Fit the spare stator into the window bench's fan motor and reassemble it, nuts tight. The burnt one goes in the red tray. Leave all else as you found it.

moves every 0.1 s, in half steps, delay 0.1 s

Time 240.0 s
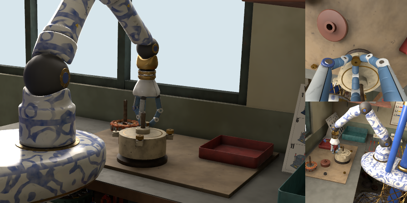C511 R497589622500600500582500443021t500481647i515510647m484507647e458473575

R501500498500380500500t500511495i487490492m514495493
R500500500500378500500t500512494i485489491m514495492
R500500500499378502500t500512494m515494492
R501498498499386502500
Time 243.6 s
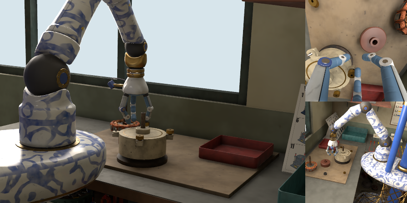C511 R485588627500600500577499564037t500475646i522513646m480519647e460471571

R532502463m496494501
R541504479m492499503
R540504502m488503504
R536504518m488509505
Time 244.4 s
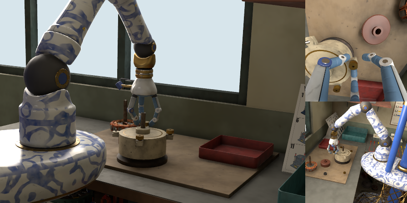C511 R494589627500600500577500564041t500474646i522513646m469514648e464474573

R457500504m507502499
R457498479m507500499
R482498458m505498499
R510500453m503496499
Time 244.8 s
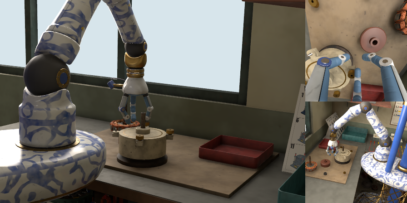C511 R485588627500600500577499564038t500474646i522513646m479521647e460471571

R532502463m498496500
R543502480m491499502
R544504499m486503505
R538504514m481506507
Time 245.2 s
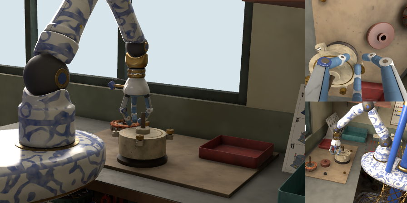C511 R490588621500600500577500564026t500474646i522513646m491505640e463471569

R526504528m479514509
R511504538m479519510
R490506543m483526510
R472510539m490529509
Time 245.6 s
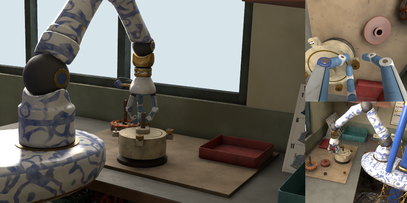C511 R493587626500600499577500563041t500474646i522513646m467494643e463473572

R460514515m501529507
R458516488m513526505
R481518469m523520503
R507518463m528511501
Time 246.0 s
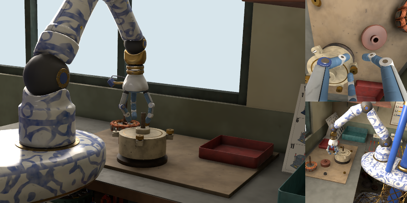C511 R486586626503600498577499563054t500474646i522513646m449519649e459471571

R527518472m530503499
R536514488m529501497
R536504506m525499495
R532500517m522499495
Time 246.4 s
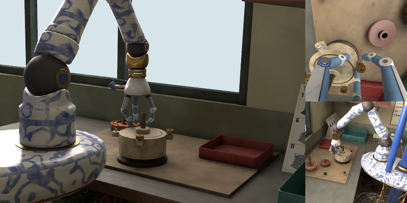C511 R491588621501600499577500563042t500474646i522513646m473522649e463471569

R527500513m518496494
R522500501m511493495
R515500494m498493499
R506500497m488494502
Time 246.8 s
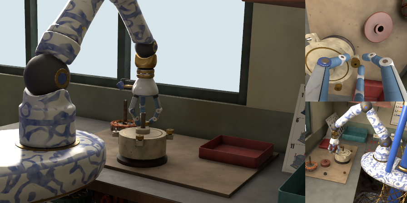C511 R496588622500600500577500564032t500474646i522513646m492519643e466473570

Rm488497503
Rm491498502
Rm495499501
R492500502
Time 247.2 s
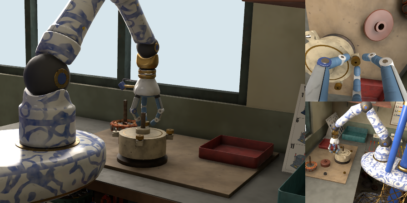C511 R497588622500600500577500564035t500474646i522513646m480514646e466473570

R484500507
R484500521
R487500532
R476500535
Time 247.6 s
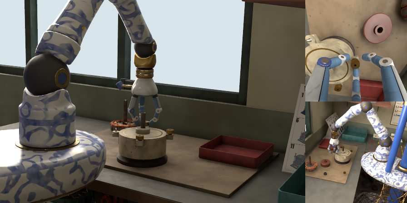C511 R494588625500600500577500564038t500474646i522513646m475514647e465473572

R464500528m504498499
R457500504m503497499
R460500478
R481500460
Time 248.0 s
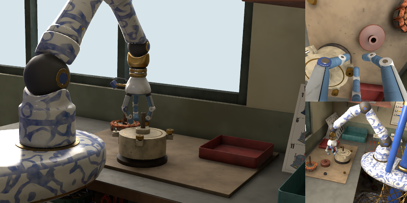C511 R487589629500600500577500564036t500474646i522513646m479515646e461472572

R509500455
R531500465m495498501
R540502481m491500503
R540502502m490504504
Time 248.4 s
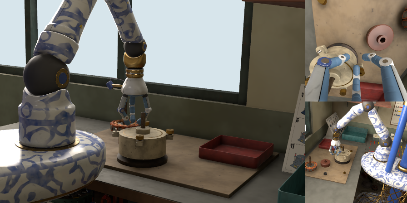C511 R488588621500600500577500564030t500474646i522513646m483507644e462470569

R536502518m490507504
R520500529m494510503
R502500538m499509501
R482500536m502504500
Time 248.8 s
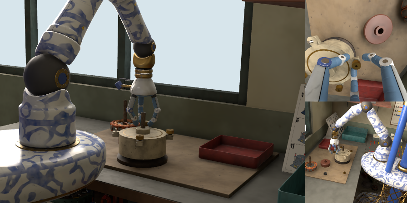C511 R494588625500600500577500564040t500474646i522513646m470513648e464473572

R468500528m505502499
R457500504m506500499
R457498479m505498499
R481498460m503496499
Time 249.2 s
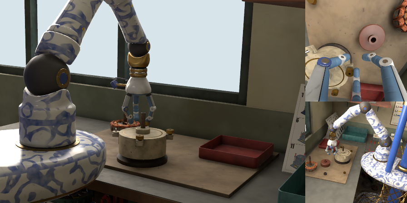C511 R487588629500600500577500564039t500474646i522513646m476520647e461472572

R510500453m501495499
R532502463m497496500
R541502479m491499503
R541504500m487502505
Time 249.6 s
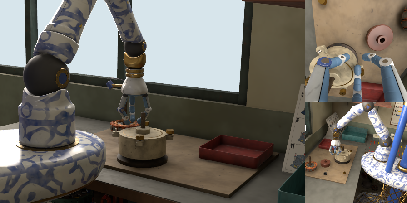C511 R488588621500600500577500564028t500474646i522513646m488508642e462470568

R537504516m485507506
R524504531m487513506
R506500540m493515504
R481500538m500511501
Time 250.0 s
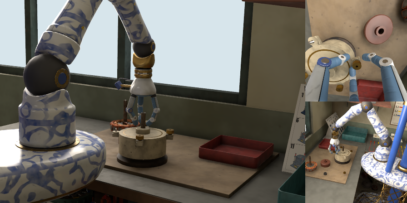C511 R494588625500600500577500564040t500474646i522513646m469511648e464473572

R467500527m503504500
R460500503m504501499
R460498478m505498499
R481498460m505495498
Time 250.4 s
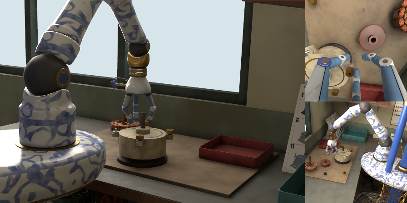C511 R487588629500600500577500564042t500474646i522513646m473522648e461472572

R508500452m503492499
R531502460m497492500
R541504479m491496503
R541504500m486501505
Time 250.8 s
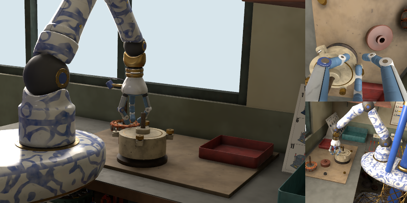C511 R488588621500600501577499564028t500474646i522513646m489509641e462470569

R537504516m483506507
R523504529m482510508
R508504539m483517508
R487506541m490520506
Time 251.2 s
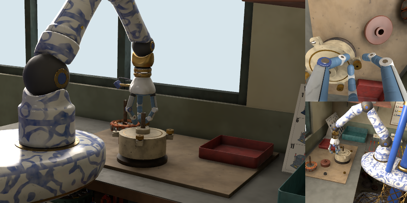C511 R494588624500600500577500564039t500474646i522513646m469499646e464473571

R470502534m501515502
R456500505m507506500
R457500479m511502499
R481500460m512496498
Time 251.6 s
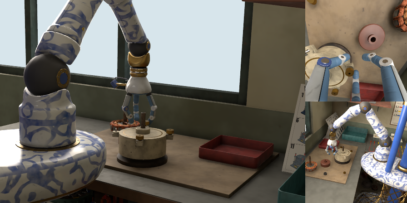C511 R487588629500600500577500564047t500474646i522513646m466525650e461472572

R506500451m510489498
R529500459m502485499
R538502473m492485501
R540504495m483491505
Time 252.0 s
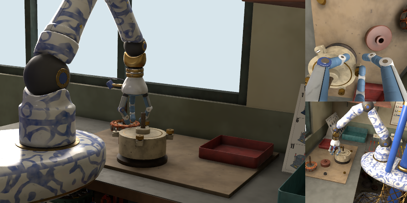C511 R488587622501600501576499565030t500474646i522513646m496517641e462470569

R539506508m478499507
R538506505m475507510
R537504495m470514512
R530502491m465519514
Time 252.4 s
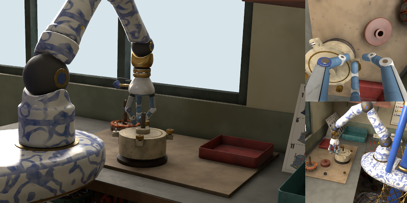C511 R494588623500600500577500564022t500474646i522513646m495498637e464472570

Rm463521512
Rm462522511
R513506493m460524511
R516506493t500501500m458526510
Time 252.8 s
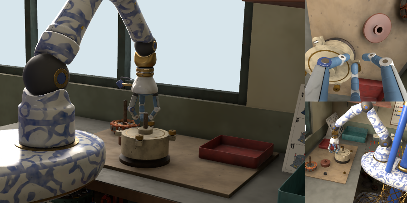C511 R495587623500600500577500564026t500474646i522513646m490502640e464472570

R516496493m456528509
R517486494m454530509
R517478494m456528506
R513476493m464522501
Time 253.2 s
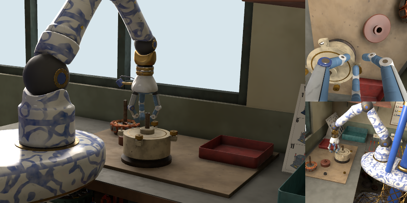C511 R495585623500600500577500564040t500475646i522513646m471515649e464471568

R508482498m480516498
Rm514494499
Rm530483499
Rm529483498
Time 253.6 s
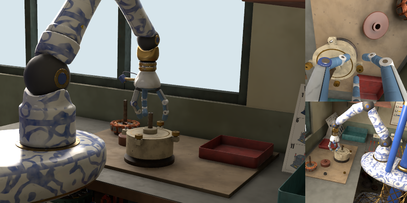C511 R497582622500600500577500564054t500475646i522513646m453528650e464470567

Rm518489497
R503494499
R507486499
R518484496
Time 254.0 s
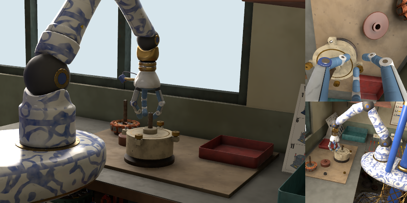C511 R497582622500600500577500564036t500475646i522513646m477514647e464470567

R534486496m501499500
R546494496
R549504495
R541512495
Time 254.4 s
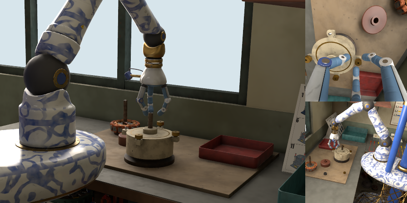C511 R504580621500600500577500564035t500475646i522513646m478513647e467471567

R526516498
R512514500
R504508500
hold
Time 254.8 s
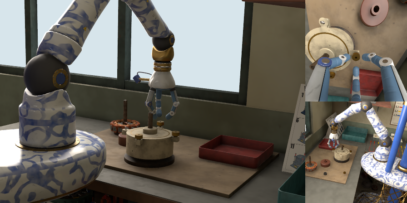C511 R509582621500600500577500564035t500475646i522513646m478513647e470473568

hold
hold
R498506499
R498514499
R500520500
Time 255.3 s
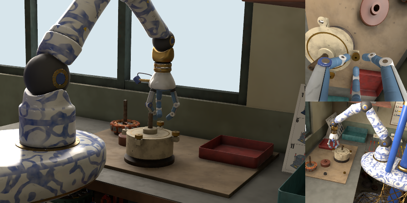C511 R509584621500600500577500564035t500475646i522513646m478513647e470474568

R500522500
R500520500
R500514500
hold
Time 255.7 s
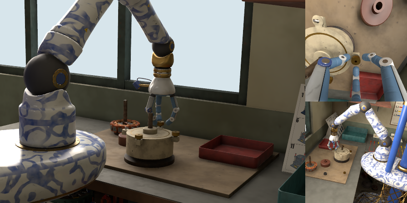C511 R509588621500600500577500564035t500475646i522513646m478513647e471475570

R500502500
hold
hold
R493500501t500499500
R488502505
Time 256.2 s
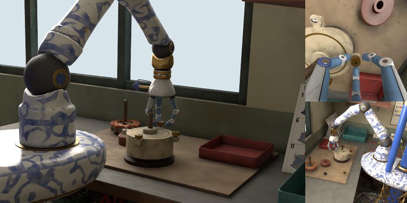C511 R509589621500600500577500564035t500475646i522513646m478513647e471475570

R488502518
R488500530
R479500534
R465500526
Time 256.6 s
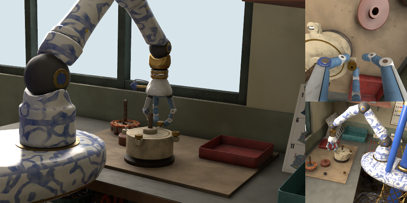C511 R506589626500600500577500564037t500474646i522513646m476514647e470477573

R457500504
R459498480m502498499
R481498460m501496499
R507500451m498491499
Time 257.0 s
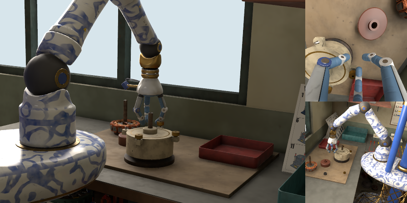C511 R498588625501600500576499565033t500474646i522513646m486517644e466474571

R533502461m491494501
R543504480m487500504
R540504502m489506504
R529502518m493505503
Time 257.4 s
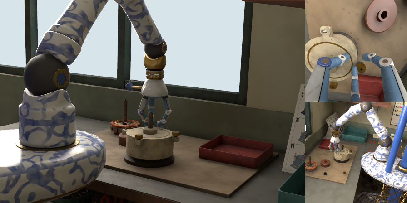C511 R505589620500600500577500564036t500474646i522513646m476509646e469474569

R514500528m496504502
R500500534m502502500
R482500533m504501499
R468500526m505500499
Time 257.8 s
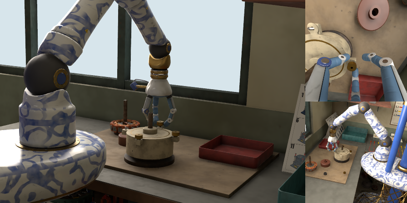C511 R506589626500600500577500564038t500474646i522513646m474514647e470477573

R457498504m504498499
R460498478m503498499
R481500460
R508502452m498497500
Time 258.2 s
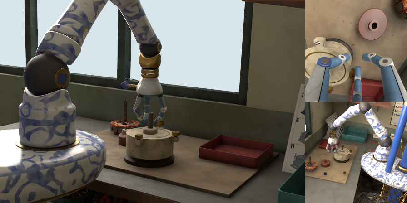C511 R498588624501600500577499564032t500474646i522513646m486514644e466474571

R532502463m493499502
R543504480m488502504
R542504503m488506505
R533502518m491507503
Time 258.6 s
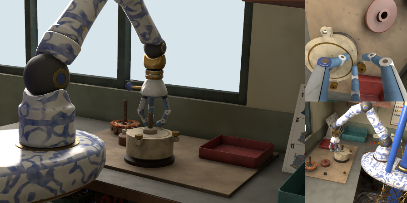C511 R505589620500600500577500564035t500474646i522513646m476509646e469474569

R516500529m496506502
R500500534m500503500
R482500533m503500499
R467498527m504499499
